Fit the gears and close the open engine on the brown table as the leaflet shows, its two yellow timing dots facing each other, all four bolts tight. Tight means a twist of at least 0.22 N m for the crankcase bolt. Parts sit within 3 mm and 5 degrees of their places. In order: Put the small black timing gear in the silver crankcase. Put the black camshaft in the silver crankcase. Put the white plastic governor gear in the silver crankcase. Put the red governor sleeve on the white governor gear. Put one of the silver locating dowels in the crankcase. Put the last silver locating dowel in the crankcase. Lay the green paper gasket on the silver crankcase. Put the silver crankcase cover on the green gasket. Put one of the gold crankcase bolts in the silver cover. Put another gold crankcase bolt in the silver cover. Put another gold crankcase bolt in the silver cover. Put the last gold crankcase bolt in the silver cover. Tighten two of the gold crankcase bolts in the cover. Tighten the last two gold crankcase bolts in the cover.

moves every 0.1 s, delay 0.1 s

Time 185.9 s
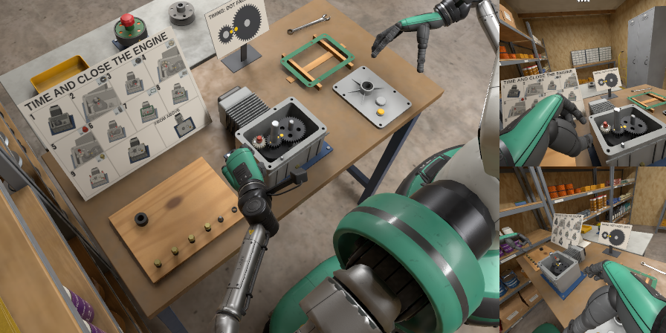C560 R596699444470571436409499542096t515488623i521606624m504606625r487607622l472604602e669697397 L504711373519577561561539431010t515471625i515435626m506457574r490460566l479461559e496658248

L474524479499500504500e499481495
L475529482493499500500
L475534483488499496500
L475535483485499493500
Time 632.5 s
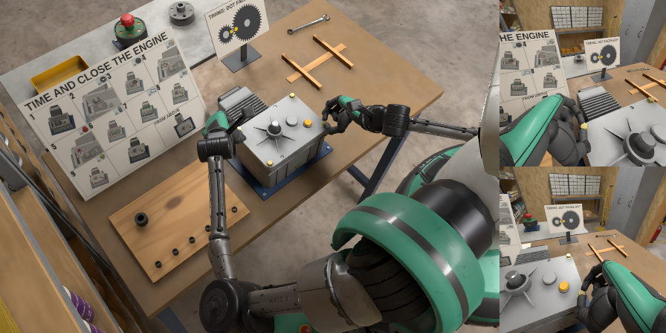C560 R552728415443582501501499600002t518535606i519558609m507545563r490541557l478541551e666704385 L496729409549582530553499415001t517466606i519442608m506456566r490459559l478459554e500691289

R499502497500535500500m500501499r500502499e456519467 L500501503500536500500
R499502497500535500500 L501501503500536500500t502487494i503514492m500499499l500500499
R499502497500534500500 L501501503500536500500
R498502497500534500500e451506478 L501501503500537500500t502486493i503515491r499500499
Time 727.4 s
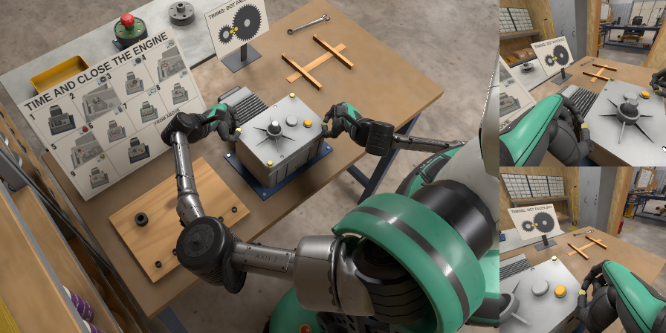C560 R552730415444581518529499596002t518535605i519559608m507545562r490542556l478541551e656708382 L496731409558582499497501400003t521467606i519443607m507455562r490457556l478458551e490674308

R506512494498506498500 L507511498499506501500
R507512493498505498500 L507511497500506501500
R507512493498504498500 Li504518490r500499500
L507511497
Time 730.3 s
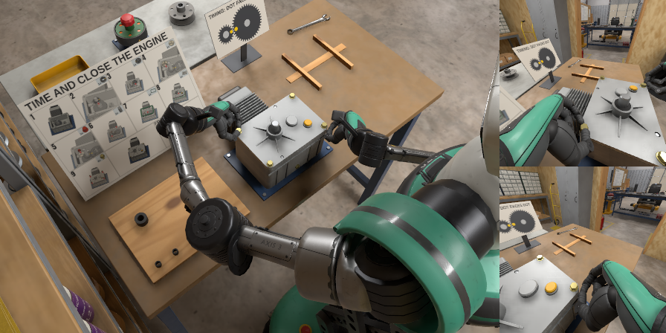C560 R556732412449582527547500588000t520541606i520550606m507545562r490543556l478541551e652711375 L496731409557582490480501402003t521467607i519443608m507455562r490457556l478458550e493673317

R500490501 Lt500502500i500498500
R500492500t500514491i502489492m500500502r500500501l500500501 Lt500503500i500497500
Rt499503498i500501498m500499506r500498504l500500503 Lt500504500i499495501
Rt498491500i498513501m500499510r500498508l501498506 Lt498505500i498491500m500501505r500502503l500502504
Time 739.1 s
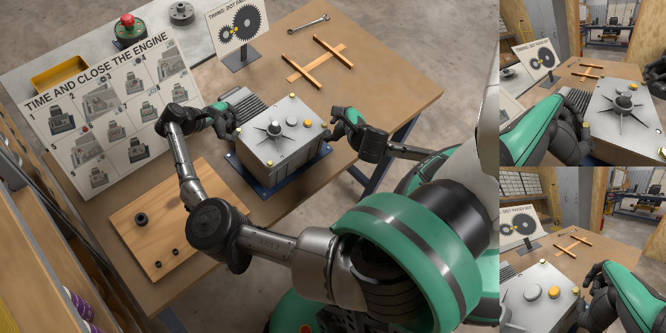C560 R555729412450582527547500588011t517528607i518565608m506543574r490540566l479539560e651711375 L495732409556582488478501402002t522466605i519442606m507455563r490457556l478458551e494674318

hold
hold
L518513496499503500500
L519513496499504500500
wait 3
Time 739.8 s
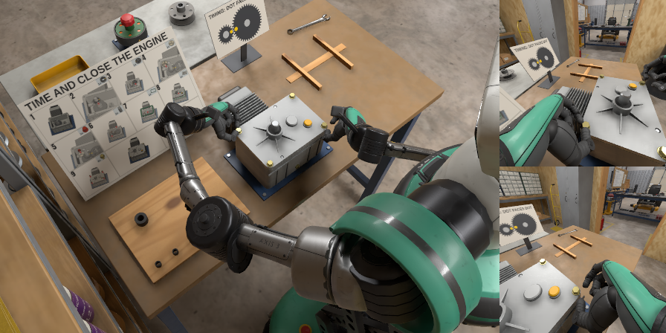C560 R555729412450582527547500588011t517528607i518565608m506543574r490540566l479539560e651711375 L496732409556582488477501403003t522466605i519442606m507455563r490457556l478458551e494674318

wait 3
L516510496
L513507497
L509504497
L507502498t498485493i503515493
L507501498t499495498i501505498
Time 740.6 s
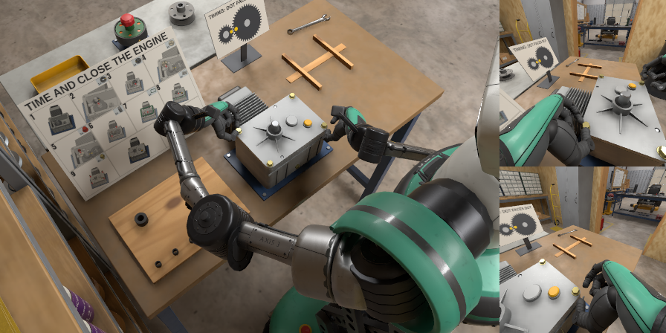C560 R555729412450582527547500588011t517528607i518565608m506543574r490540566l479539560e651711375 L495731409556582486476500403002t522466606i519443607m507455563r490457556l478458551e494674319

L507502498t500500499i500500499
Lt501502500i500499500
Lt502503500i500498500
Lt501503500
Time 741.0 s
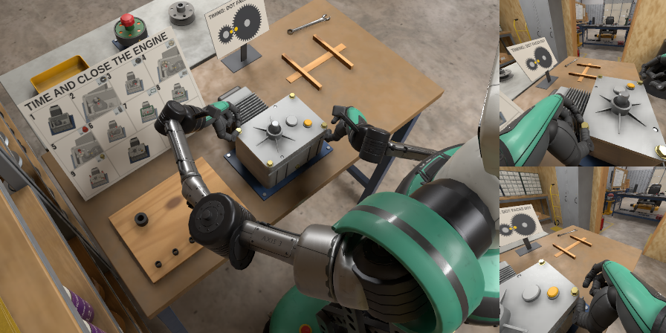C560 R556729412449582527547500588011t517528607i518565608m506543574r490540566l479539560e651711375 L496731409556582486475500403004t521467605i518441606m507455563r490457556l478458551e494674319

L502502499t500505501i499494500m500500502r500501501l500501501
Lt497503500i499493501m500501506r500501502
Lt496501500i498492502r500502506l500501504
Lm500500506r500501504
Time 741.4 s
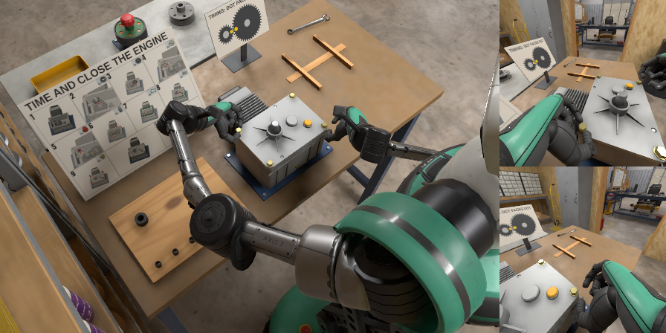C560 R556729412449582527547500588011t517528607i518565608m506543574r490540566l479539560e651711375 L497732409556582486475500403011t521472606i518436606m507456567r490458557l478459552e494674319

Lt498500501i499495503m499500506r500501506l501501506
Lt498500501r500501505
Lt498500501l501501504
Lt498500500m500500501r500500502
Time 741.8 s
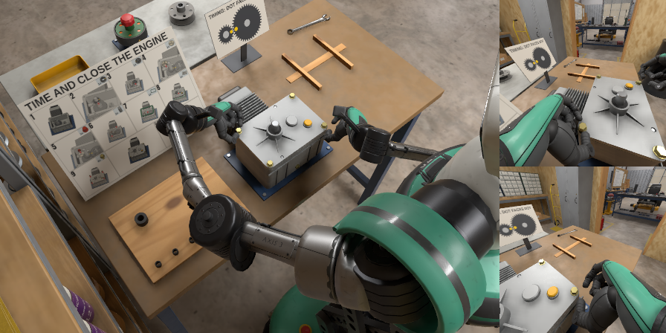C560 R556729412449582527547500588011t517528607i518565608m506543574r490540566l479539560e651711375 L497731409556582486475501403012t519472606i518434607m506457573r490460564l479461558e494674319

Lt498500500i499497502
Lt498500500
L499502500i499498503
L498499500t498500501
L498498501
Lt500501500
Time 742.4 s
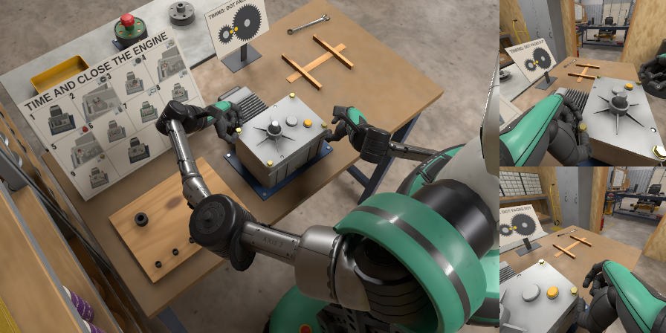C560 R556729412449582527547500588011t517528607i518565608m506543574r490540566l479539560e651711375 L497731409556582486475501403012t516472606i517433608m506457574r490460566l479461560e494674319

Lt501500499i499499500
Li500501499
Lt501500500i500502499
Li501502498
hold
R500498500 L500500500500499500500i500501499
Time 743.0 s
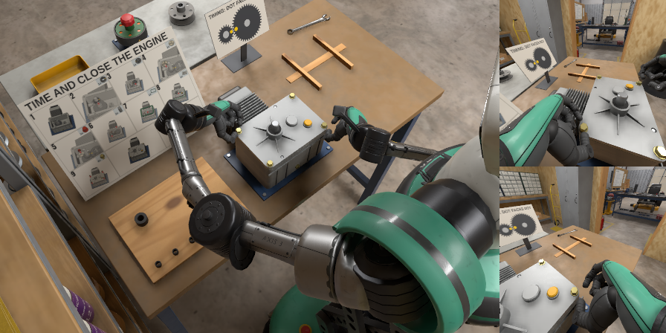C560 R556729412449582527547500588011t517528607i518565608m506543574r490540566l479539560e651711375 L497731409556582486475500403012t517472606i518434608m506457574r490460566l479461560e494674319

R500496500 L500500499500497500500
R500492501500499500500 L500499499500493500500
R499487501500497500500 L499499499500489501500
R498484503500493500500 L499499498500485501500
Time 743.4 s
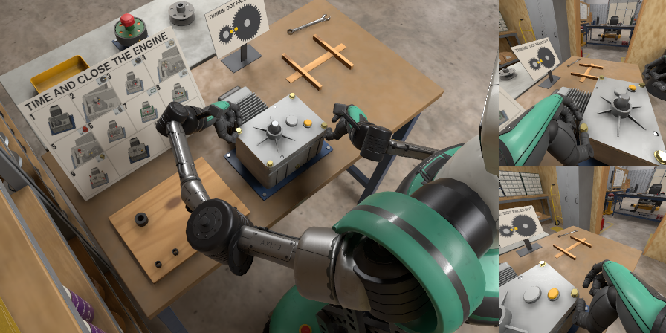C560 R556727413449582526546500589011t517528607i518565608m506543574r490540566l479539560e651711375 L497730409557582489481500402012t517472606i517434608m506457574r490460566l479461560e493674317

R496483505500488500500 L499500498500482500500
R496484507500485500500e512493519 L500500498500482500500
R495486508500483500500 L501499499500483500500
R494488510500481500500 L501499499500486500500
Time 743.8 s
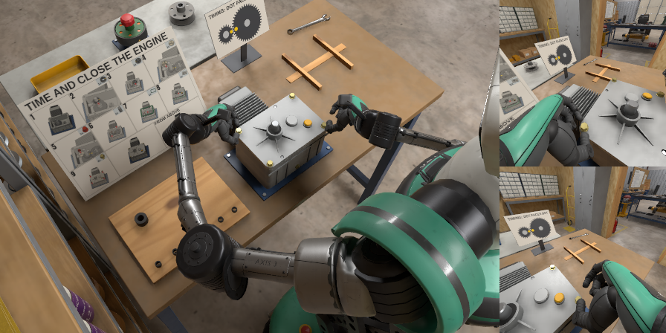C560 R554719414445582516527500596011t517528607i518566608m506543574r490540566l479539560e654709382 L496730409557582504507500400012t517472606i517434608m506457574r490460566l479461560e489675303

R491491512500480501500 L500500499500490500500
R490495514499480501500 L500500499500494500500
R489498515499481500500 L500500500
R488499515500481500500
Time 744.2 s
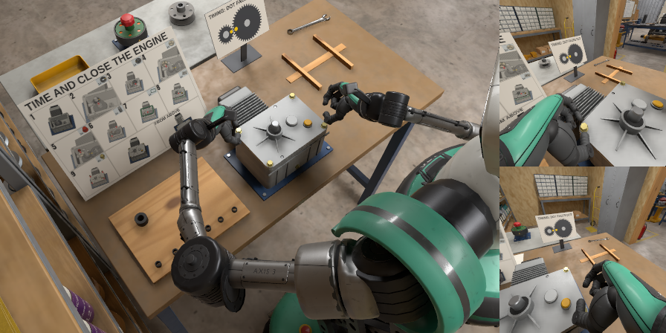C560 R549717419443582500500500600011t517528607i518566608m506543574r490540566l479539560e659704390 L496730409556582510518500402012t517472606i517434608m506457574r490460566l479461560e489674299

R488500515500481500500e508485524
R488500515500481500500
R489500516500482500500
R489500516500482501500
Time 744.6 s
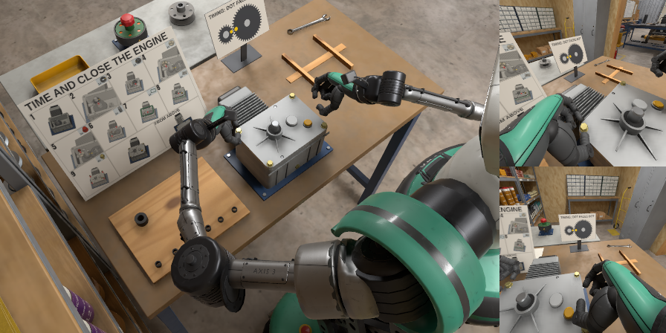C560 R545717423445582487477500597011t517528607i518566608m506543574r490540566l479539560e660700398 L496730409556582510518500402012t517472606i517434608m506457574r490460566l479461560e489675299

R488500515499482501500
R488500515499481500500
R488501515500481500500
R488501515500482500500
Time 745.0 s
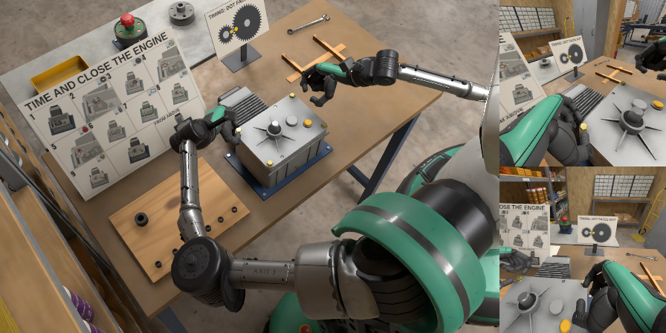C560 R540717429450582472452501588011t517528607i518566608m506543574r490540566l479539560e660694406 L496730409556582510517500402012t517472606i517434608m506457574r490460566l479461560e489675300

R488502515500482500500
R488504514500481500500
R489508513500480501500
R490511511499481500500
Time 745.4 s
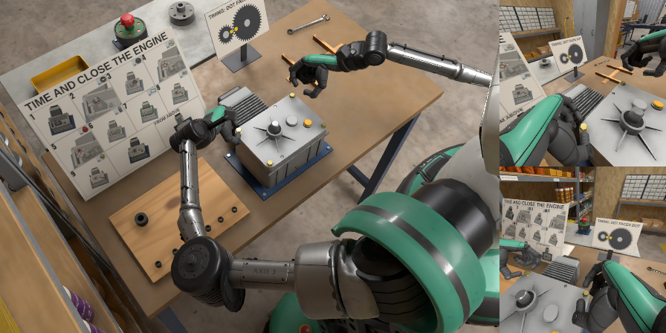C560 R535718434459582461431500572011t517528607i518566608m506543574r490540566l479539560e655689413 L496730409556582510517500402012t517472606i517434608m506457574r490460566l479461560e489675300

R491513510499481500500
R493514508500483500500
R494515506500486501500
R496514503500491501500
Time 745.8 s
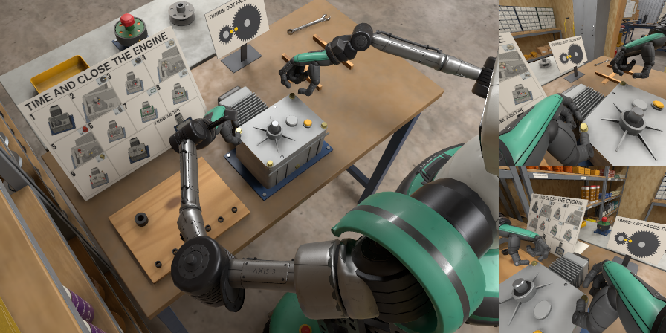C560 R532723437470582451415501553011t517528607i518566608m506543574r490540566l479539560e647687417 L496730409556582510517500402012t517472606i517434608m506457574r490460566l479461560e489675300

R498513501500495500500
R500510500
R501507501
R500504501501500500500
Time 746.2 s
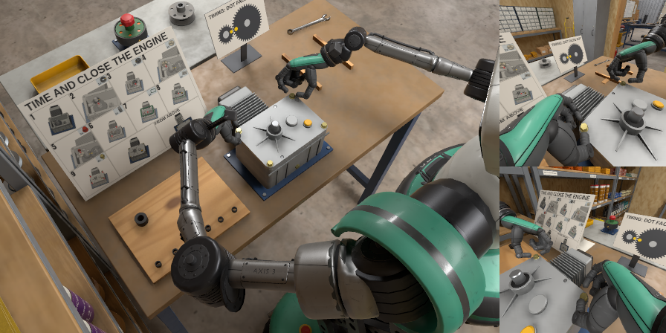C560 R531728438473582449412500547011t517528607i518566608m506543574r490540566l479539560e643689416 L496730409556582510517500402012t517472606i517434608m506457574r490460566l479461560e489675300

R500502500
hold
hold
R500499500
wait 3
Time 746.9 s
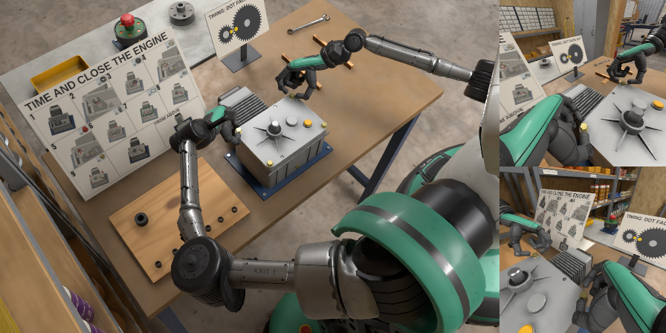C560 R531729438473582449412500547011t517528607i518566608m506543574r490540566l479539560e643689416 L496730409556582510517500402012t517472606i517434608m506457574r490460566l479461560e489675300

R500499499
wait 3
R501502501 L500501500
R502503502 L499501500501500499500
hold
L500500500
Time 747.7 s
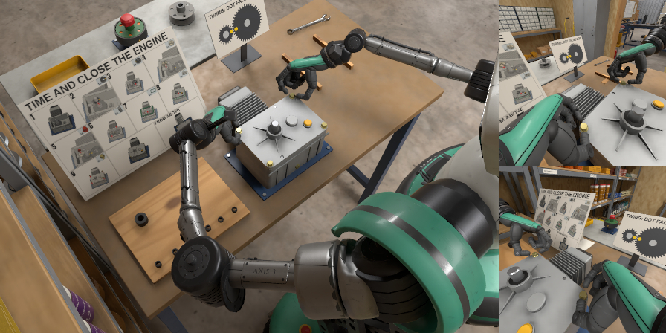C560 R532729438473582449412500547011t517528607i518566608m506543574r490540566l479539560e643689416 L496731409557582510517500402012t517472606i517434608m506457574r490460566l479461560e489675300

R501500500
Rt500505500i500494500 Lt500496500i500505500
hold
Ri501494500 Lt500496500i501505500
